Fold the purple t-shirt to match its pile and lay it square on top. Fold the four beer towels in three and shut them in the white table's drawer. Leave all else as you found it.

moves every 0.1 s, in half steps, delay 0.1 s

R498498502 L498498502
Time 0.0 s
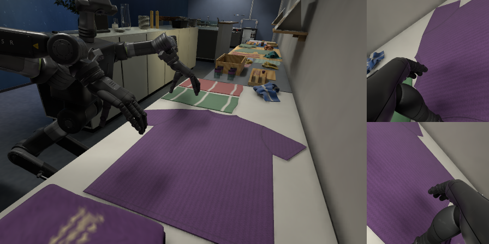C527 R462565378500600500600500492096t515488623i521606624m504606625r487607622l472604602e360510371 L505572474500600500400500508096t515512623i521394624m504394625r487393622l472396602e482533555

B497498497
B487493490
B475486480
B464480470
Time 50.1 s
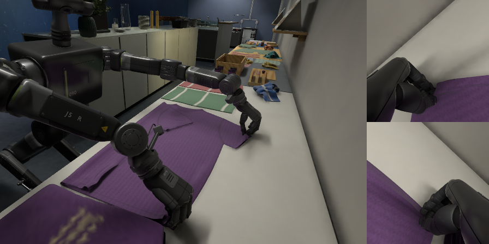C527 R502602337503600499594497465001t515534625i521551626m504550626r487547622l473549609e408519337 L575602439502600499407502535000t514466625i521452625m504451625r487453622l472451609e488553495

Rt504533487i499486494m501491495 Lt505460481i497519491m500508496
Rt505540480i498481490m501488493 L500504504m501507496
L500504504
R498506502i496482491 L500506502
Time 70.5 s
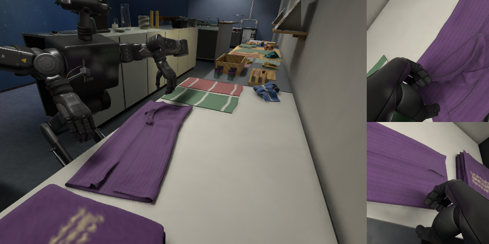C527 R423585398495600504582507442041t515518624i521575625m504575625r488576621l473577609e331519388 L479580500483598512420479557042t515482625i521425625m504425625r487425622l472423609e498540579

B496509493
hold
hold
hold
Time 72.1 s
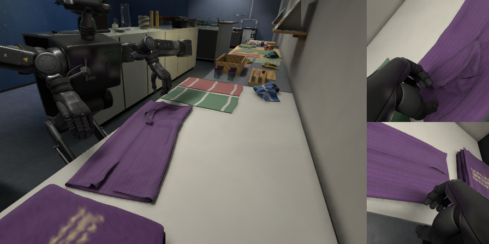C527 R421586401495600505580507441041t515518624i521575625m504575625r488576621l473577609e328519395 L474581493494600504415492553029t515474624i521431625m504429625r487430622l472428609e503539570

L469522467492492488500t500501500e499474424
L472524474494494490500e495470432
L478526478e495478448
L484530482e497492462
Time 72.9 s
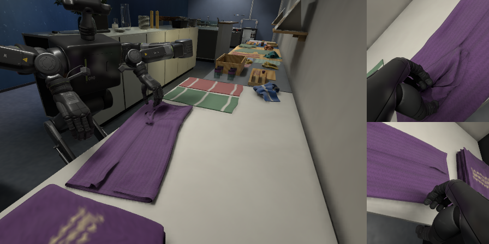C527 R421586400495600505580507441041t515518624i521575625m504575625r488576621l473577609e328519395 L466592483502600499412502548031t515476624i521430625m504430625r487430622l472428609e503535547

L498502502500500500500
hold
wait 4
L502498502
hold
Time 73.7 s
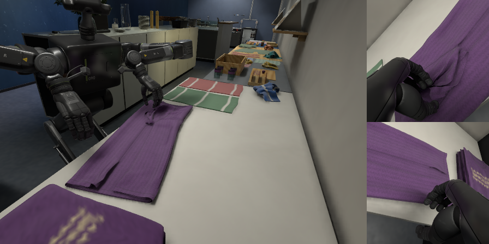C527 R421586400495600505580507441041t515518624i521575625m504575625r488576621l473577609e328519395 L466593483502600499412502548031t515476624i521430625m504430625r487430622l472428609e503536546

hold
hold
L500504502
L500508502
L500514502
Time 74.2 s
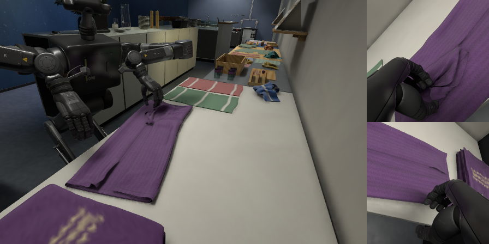C527 R421586400495600505580507441041t515518624i521575625m504575625r488576621l473577609e328519395 L466594483502600499412502548031t515476624i521430625m504430625r487430622l472428609e503537546

L498518502
L498520502
L500520500
L500516500
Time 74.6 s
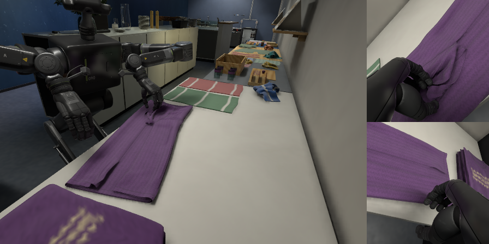C527 R421586400495600505580507441041t515518624i521575625m504575625r488576621l473577609e328519395 L466597483502600499412502548031t515476624i521430625m504430625r487430622l472428609e503539545

L500510502
L500504502
hold
hold
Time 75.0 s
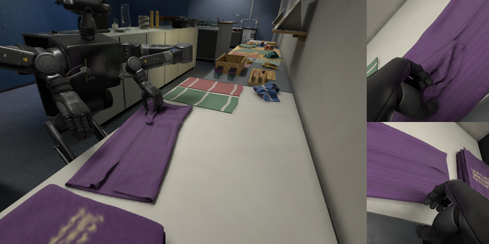C527 R421586400495600505580507441041t515518624i521575625m504575625r488576621l473577609e328519395 L466600483502600499412502548031t515476624i521430625m504430625r487430622l472428609e504541545

hold
Lt500495500i500505500m500505500r500506500l501505500
hold
Lt500495500i500506500m500505500r500506500l500505500
Lt500495500i500506500m500505500r500506500l500505500
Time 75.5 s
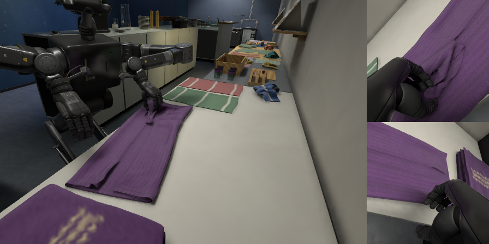C527 R421586400495600505580507441041t515518624i521575625m504575625r488576621l473577609e328519395 L466600483502600499412502548023t515472624i521434626m504434625r487435622l473432609e504541545

Lt500496500i500506500m500505500r500506500l500505500
Lt500496500i500506500m500505500r500506500l500505500
Lt500495500i500506500m500505500r500506499l500505500
Lt500495500i500507500m500505500r500506499l500505500
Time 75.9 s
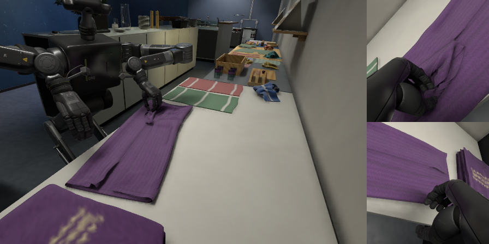C527 R421586400495600505580507441041t515518624i521575625m504575625r488576621l473577609e328519395 L466600483502600499412502548012t515467625i521441626m504440625r487442622l472438609e504541545

Lt500495500i500507500m500505500r500506500l500506500
Lt500495500i500508499m500505500r500505500l500506500
Lt500494500i500508498m500505500r500505500l500506500
Lt500493500m500506500r500505500l500506500
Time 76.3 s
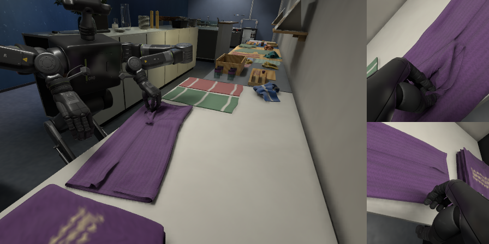C527 R421586400495600505580507441041t515518624i521575625m504575625r488576621l473577609e328519395 L466600483502600499412502548002t515464625i521447626m504445626r487449622l472445609e504541545

Lt500492499m500506499l501505500
Lt500494498i499503499
Lt501481493i498511496m500505497
Lt503468486i498517492m501508495
Lt505459479i498523489m501511493
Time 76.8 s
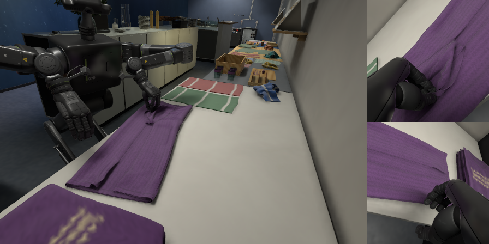C527 R421586400495600505580507441041t515518624i521575625m504575625r488576621l473577609e328519395 L466600483502600499412502548000t515463626i521449626m504449626r487453622l473451610e504541545

Lm501511494
hold
Li498523489
hold
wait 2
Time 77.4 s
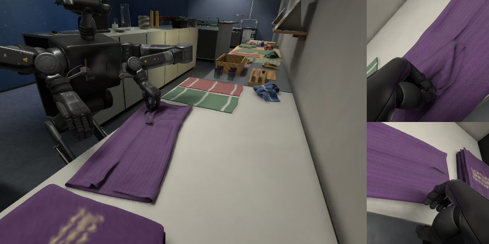C527 R421586400495600505580507441041t515518624i521575625m504575625r488576621l473577609e328519395 L466600483502600499412502548000t514459625i522449626m503449625r487453622l473451609e504541545

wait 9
L500496502
L500490502
L502484500
L502480500
L504476500498500500500
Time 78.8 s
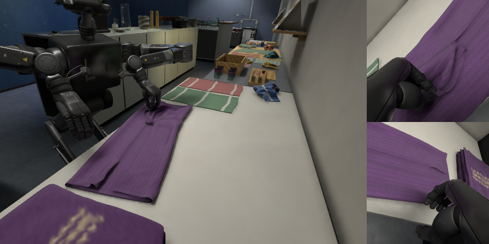C527 R421586400495600505580507441041t515518624i521575625m504575625r488576621l473577609e328519395 L466598482502600499412502548000t514459625i522448626m503449625r487453622l473451609e504540545

L506472500e500478512
L506472500
L508472498
L510472498
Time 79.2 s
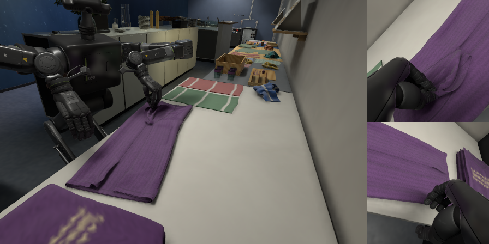C527 R421586401495600505580507441041t515518624i521575625m504575625r488576621l473577609e328519395 L468593482502600498412503548000t514459625i522448626m503449625r487453622l473451609e503536547

L510472498
L510474500500500502500
L512474498
L516474498500498500500
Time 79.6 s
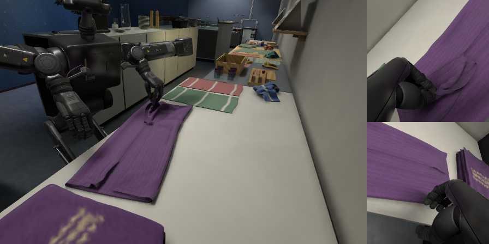C527 R421586400495600505580507441041t515518624i521575625m504575625r488576621l473577609e328519395 L470588481501600499412502548000t514459625i522448626m503449625r487453622l473451609e503534549

L516474496500498500500
L516476496
L518478496500498502500
L518480498500496502500
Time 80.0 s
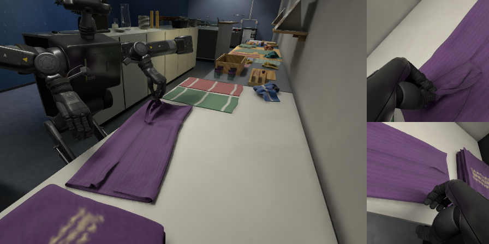C527 R421586400495600505580507441041t515518624i521575625m504575625r488576621l473577609e328519395 L473583480501600499412501547000t514459625i522448626m503449625r487453622l473451609e503532552

L516482498
L510488498
L508492500
L504494502500498500500
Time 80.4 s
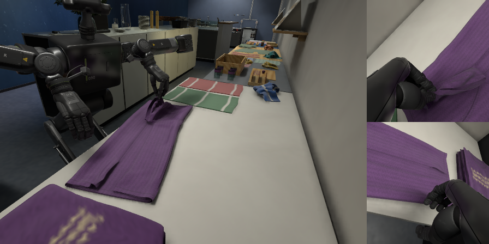C527 R421586401495600505580507441041t515518624i521575625m504575625r488576621l473577609e328519395 L476580479500600499411501546000t514459625i522448626m503449625r487453622l473451609e503530553

hold
hold
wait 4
L502494500
L506486500
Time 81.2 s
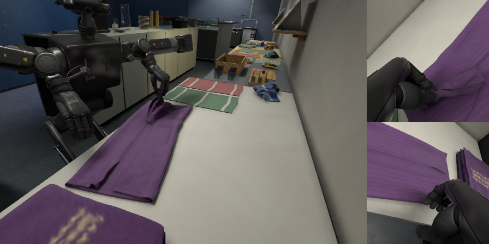C527 R421586401495600505580507441041t515518624i521575625m504575625r488576621l473577609e328519395 L477580479500600499411501545000t514459625i522448626m503449625r487453622l473451609e503530554

L512478498500498500500e496480506
L516472496500496500500e496478506
L520464494502496500500e498486504
L524460494502496500500e496486502
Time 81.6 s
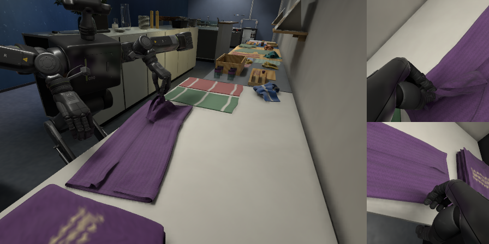C527 R421586401495600505580507441041t515518624i521575625m504575625r488576621l473577609e328519395 L479576478500600499410500544000t514459625i522448626m503449625r487453622l473451609e502527554

L528462494500496500500
L530464495500494500500
L530464493
L530466493500496498500
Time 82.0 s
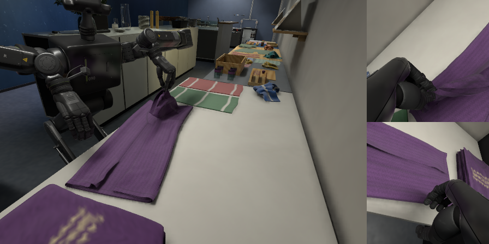C527 R421586400495600505580507441041t515518624i521575625m504575625r488576621l473577609e328519395 L485568477500600500409500541000t514459625i522448626m503449625r487453622l473451609e502525555

L532468493
L534470493500496500500
L534474493
L534476491498498500500
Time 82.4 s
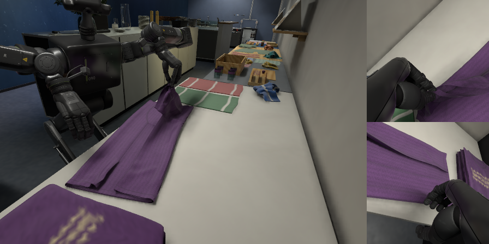C527 R421586401495600505580507441041t515518624i521575625m504575625r488576621l473577609e328519395 L491562475500600501408500539000t514459625i522448626m503449625r487453622l473451609e501523556

L536476491498498498500
L538476491
L540478491500498500500
L540480491500498500500e498492498
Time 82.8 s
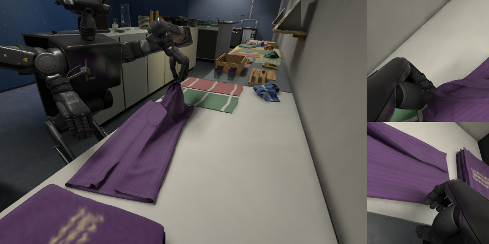C527 R421586401495600505580507441041t515518624i521575625m504575625r488576621l473577609e328519395 L499557472500600500407500537000t514459625i522448626m503449625r487453622l473451609e501522556

L542482491e496490498
L542482491498498498500
L538486493
L532488493
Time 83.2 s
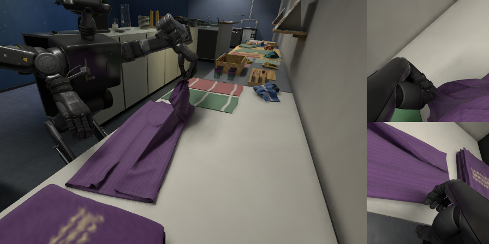C527 R421586401495600505580507441041t515518624i521575625m504575625r488576621l473577609e328519395 L508554470500600500407500536000t514459625i522448626m503449625r487453622l473451609e501521555

L524492494500500500500
L516494496
L508496500
hold
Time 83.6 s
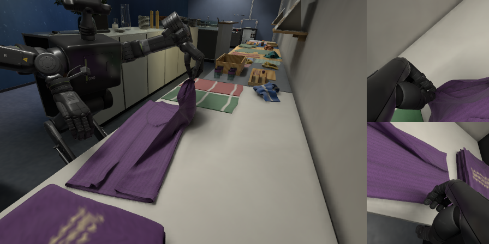C527 R421586401495600505580507441041t515518624i521575625m504575625r488576621l473577609e328519395 L514552468500600500407500536000t514459625i522448626m503449625r487453622l473451609e501521554

hold
hold
hold
hold
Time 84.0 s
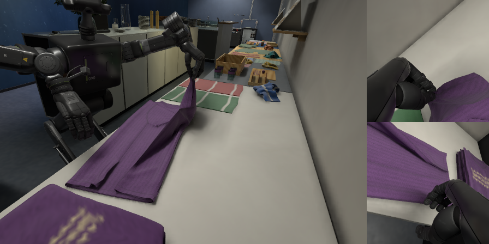C527 R421586401495600505580507441041t515518624i521575625m504575625r488576621l473577609e328519395 L514552468500600500407500536000t514459625i522448626m503449625r487453622l473451609e501521554

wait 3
L500496502
L496490504
L492486504500498500500
L488482506
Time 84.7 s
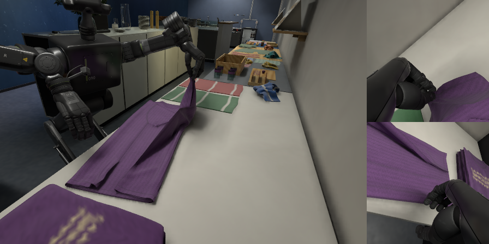C527 R421586401495600505580507441041t515518624i521575625m504575625r488576621l473577609e328519395 L514552468500600500407500536000t514459625i522448626m503449625r487453622l473451609e501521554

L484482506
L476490510
L468500511
L464508513498500500500
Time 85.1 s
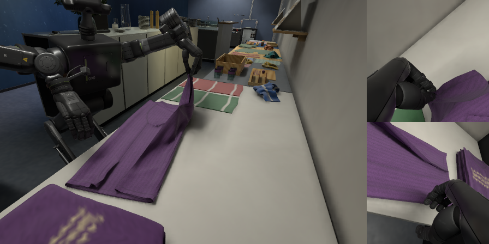C527 R421586401495600505580507441041t515518624i521575625m504575625r488576621l473577609e328519395 L511549469500600500406500535000t514459625i522448626m503449625r487453622l473451609e500519554

L462512513498500498500
L460518513
L458520513500500498500
L460522511500500498500e500498502
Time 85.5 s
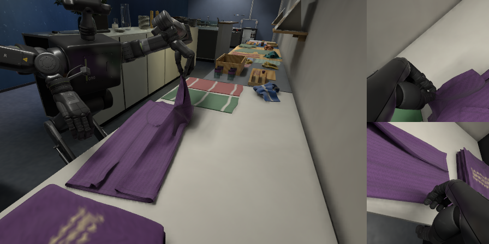C527 R421586401495600505580507441041t515518624i521575625m504575625r488576621l473577609e328519395 L503552471502600499406502535000t514459625i522448626m503449625r487453622l473451609e500520555

L464522511
L466520511498500498500
L468522511
L470524511
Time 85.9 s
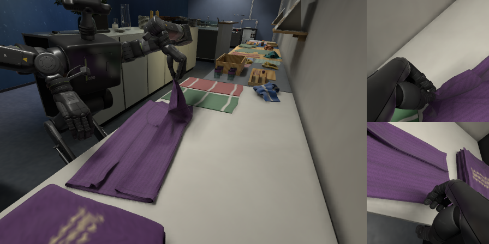C527 R421586401495600505580507441041t515518624i521575625m504575625r488576621l473577609e328519395 L495557473503600499406504535000t514459625i522448626m503449625r487453622l473451609e500520555

L470526509
L470528509
L472530510
L474530510
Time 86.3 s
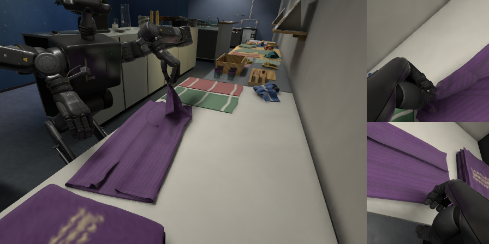C527 R421586400495600505580507441041t515518624i521575625m504575625r488576621l473577609e328519395 L489563474504600498406504535000t514459625i522448626m503449625r487453622l473451609e501522554

L474532510
L474532510500500498500
L476534510
L476534508e500502488
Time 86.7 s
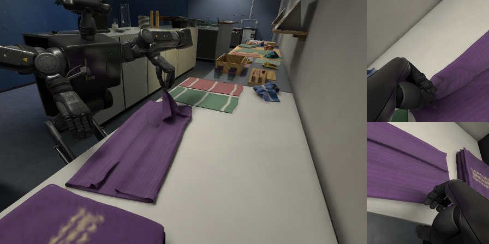C527 R421586401495600505580507441041t515518624i521575625m504575625r488576621l473577609e328519395 L483570476504600498406504535000t514459625i522448626m503449625r487453622l473451609e502525552

L478534508e498494490
L480532508e494488488
L480532510e498496490
L480534510498500498500e498504484
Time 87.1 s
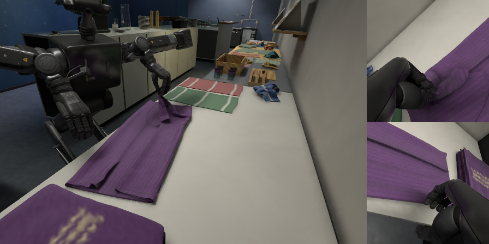C527 R421586401495600505580507441041t515518624i521575625m504575625r488576621l473577609e328519395 L479577477505600499406505535000t514459625i522448626m503449625r487453622l473451609e501524549

L480536508
L482536506
L484536508
L486532508
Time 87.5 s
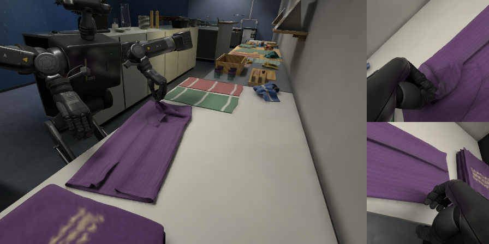C527 R421586400495600505580507441041t515518624i521575625m504575625r488576621l473577609e328519395 L475585478506600498406506535000t514459625i522448626m503449625r487453622l473451609e501526545

L488526506500500498500
L490520506
L494512504
L498506504
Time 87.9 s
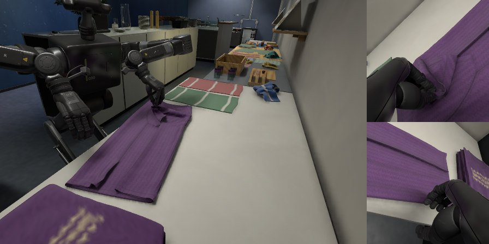C527 R421586401495600505580507441041t515518624i521575625m504575625r488576621l473577609e328519395 L472591479506600498406507535000t514459625i522448626m503449625r487453622l473451609e502530542

L500500504498500500500
L500498502
hold
hold
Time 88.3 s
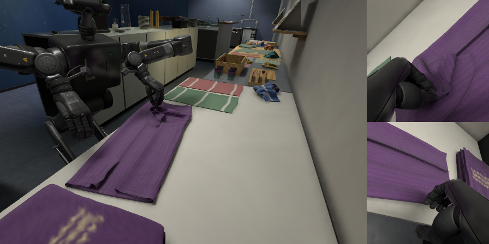C527 R421586401495600505580507441041t515518624i521575625m504575625r488576621l473577609e328519395 L472592479506600497406507535000t514459625i522448626m503449625r487453622l473451609e502531542

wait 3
L502490502
L506482502
L510472502
L512464500500500502500
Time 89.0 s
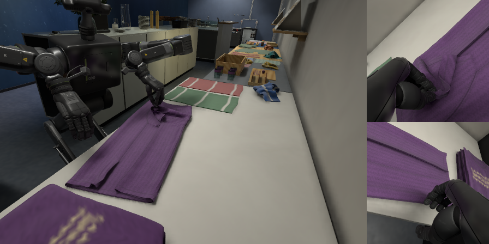C527 R421586400495600505580507441041t515518624i521575625m504575625r488576621l473577609e328519395 L472590479506600497407507535000t514459625i522448626m503449625r487453622l473451609e502530543

L516454500
L522448498502500502500e498470528
L524448498e496470526
L526448496e498476526
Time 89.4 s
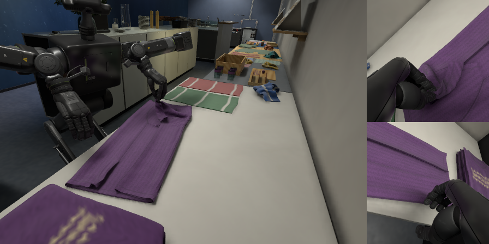C527 R421586401495600505580507441041t515518624i521575625m504575625r488576621l473577609e328519395 L476582478505600498406506535000t514459625i522448626m503449625r487453622l473451609e501525547

L528452496500500502500e498482526
L530452497
L532454497
L532458497
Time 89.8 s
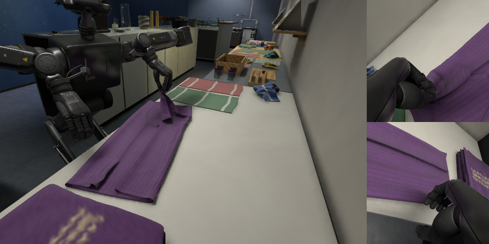C527 R421586400495600505580507441041t515518624i521575625m504575625r488576621l473577609e328519395 L482572477504600498406504535000t514459625i522448626m503449625r487453622l473451609e500521553

L534458495500500502500
L536458495
L538458495502500502500
L540458493
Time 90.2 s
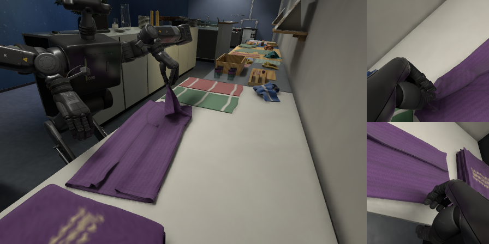C527 R421586400495600505580507441041t515518624i521575625m504575625r488576621l473577609e328519395 L489563476503600499406503535000t514459625i522448626m503449625r487453622l473451609e500519556

L542458493500500502500
L544460491
L548464491500500502500
L548470491e496490500
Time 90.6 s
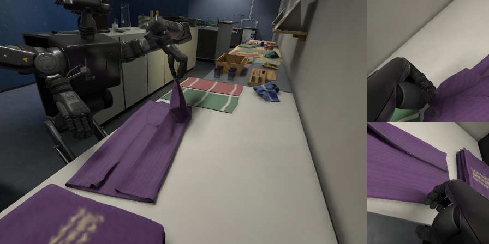C527 R421586401495600505580507441041t515518624i521575625m504575625r488576621l473577609e328519395 L498555474501600500406501535000t514459625i522448626m503449625r487453622l473451609e499518557

L548476491
L548480491500500500500
L548488489
L550494489
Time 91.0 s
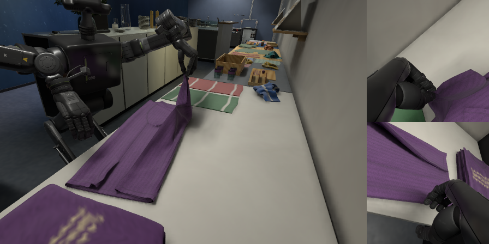C527 R421586401495600505580507441041t515518624i521575625m504575625r488576621l473577609e328519395 L508550471500600500406500535000t514459625i522448626m503449625r487453622l473451609e499517557

L550498489
L550500487
L550500487
L550500487
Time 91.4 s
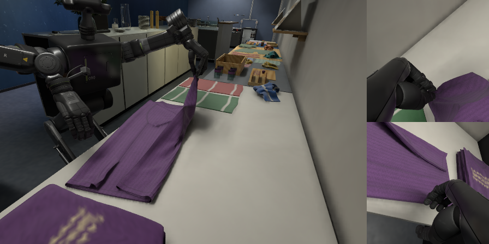C527 R421586401495600505580507441041t515518624i521575625m504575625r488576621l473577609e328519395 L519550468500600500406500535000t514459625i522448626m503449625r487453622l473451609e500519555

L546502489
L538504491e500504488
L528502494e498496490
L520498496e498496492
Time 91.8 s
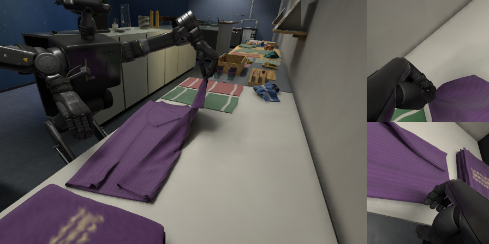C527 R421586401495600505580507441041t515518624i521575625m504575625r488576621l473577609e328519395 L529551465500600500406500535000t514459625i522448626m503449625r487453622l473451609e500520552

L510498500e500500494
hold
hold
hold
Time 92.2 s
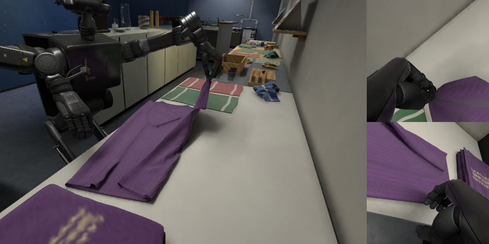C527 R421586401495600505580507441041t515518624i521575625m504575625r488576621l473577609e328519395 L531551465500600500406500535000t514459625i522448626m503449625r487453622l473451609e500520551

hold
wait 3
L494496506
L488494508
L478490512
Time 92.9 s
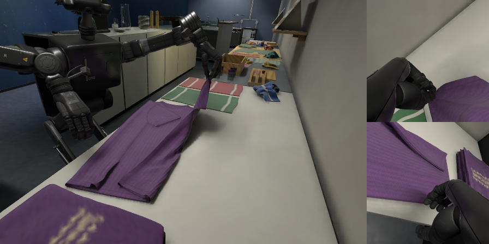C527 R421586401495600505580507441041t515518624i521575625m504575625r488576621l473577609e328519395 L531551465500600500406500535000t514459625i522448626m503449625r487453622l473451609e500520551

L472490516
L464492519
L460492519
L458492521
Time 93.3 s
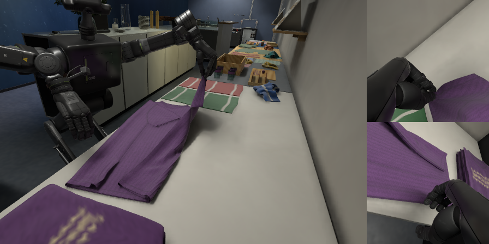C527 R421586401495600505580507441041t515518624i521575625m504575625r488576621l473577609e328519395 L526550467500600500406500535000t514459625i522448626m503449625r487453622l473451609e500519554

L456494519
L456498519
L456502519
L456504519e498494514
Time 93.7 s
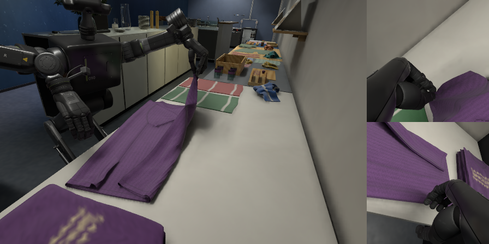C527 R421586401495600505580507441041t515518624i521575625m504575625r488576621l473577609e328519395 L516549471501600500406501535000t514459625i522448626m503449625r487453622l473451609e500518557

L456508517500502500500e498494512
L456512517498500498500e498496510
L456514515498500498500
L456518515500500498500
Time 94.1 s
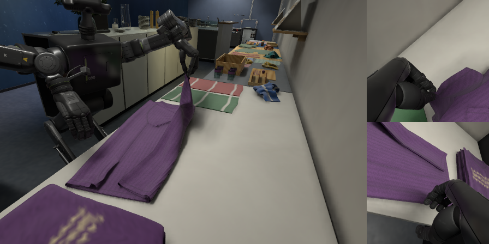C527 R421586401495600505580507441041t515518624i521575625m504575625r488576621l473577609e328519395 L507551474501600499406502535000t514459625i522448626m503449625r487453622l473451609e499517560

L456518515
L458520513500500498500
L460520513
L462522513
